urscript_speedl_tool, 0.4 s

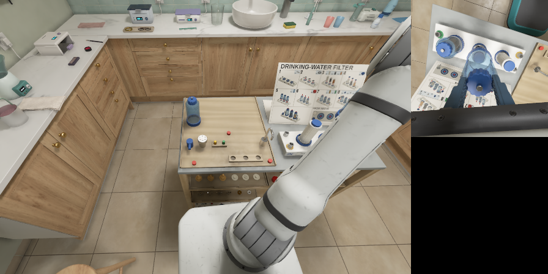R 568 366 487, 0 100 0, -92 0 -39, 42. Base. Camera 703, 0 80 61, 100 0 0

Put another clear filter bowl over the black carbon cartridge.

speedl(in_tool([0.003, 0.001, 0.081, 0.00, 0.00, 0.00]), a=5)
rq_move(181)
set_base([0.000, 0.000, 0.000])
